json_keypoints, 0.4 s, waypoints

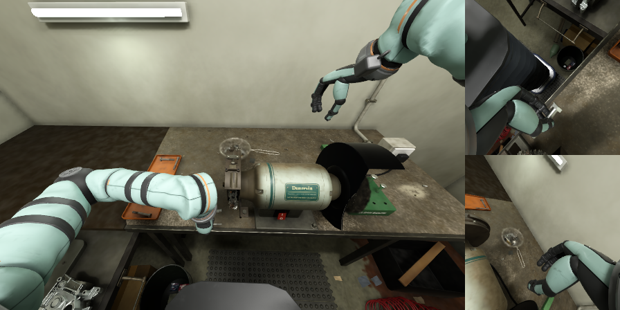R 454 -203 372, 1 0 -100, 95 30 0, 28, tips 13 19 105, 18 59 105, 3 59 106. L 325 82 103, 72 -5 -69, 69 3 72, 5, tips 14 -30 104, 18 -48 105, 3 -46 104. Base. Head 2 40. Camera 103 3 551, 73 2 -68, 3 -100 0
{"right": {"points": [453.7, -202.9, 492.0, 431.4, -210.6, 371.9, 477.2, -196.3, 372.1], "thumb": [12.6, 18.7, 104.7], "index": [17.6, 59.3, 105.3], "middle": [3.0, 59.4, 105.5]}, "left": {"points": [237.9, 87.7, 185.5, 333.3, 82.3, 111.8, 316.2, 81.5, 93.9], "thumb": [14.4, -29.5, 104.1], "index": [17.6, -47.5, 104.9], "middle": [3.4, -46.3, 103.6]}, "base": [0.0, 0.0, 0.000], "head": [0.031, 0.699]}

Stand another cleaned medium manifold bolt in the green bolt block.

{"right": {"points": [453.8, -202.9, 491.8, 431.3, -210.7, 371.8, 477.4, -196.3, 371.9], "thumb": [12.9, 18.9, 104.7], "index": [17.6, 59.4, 105.3], "middle": [3.0, 59.5, 105.5]}, "left": {"points": [283.3, 98.0, 209.7, 350.6, 112.2, 110.8, 335.0, 104.2, 101.1], "thumb": [14.8, -41.8, 100.0], "index": [17.4, -40.2, 102.3], "middle": [3.3, -42.2, 101.3]}, "base": [0.0, 0.2, 0.000]}
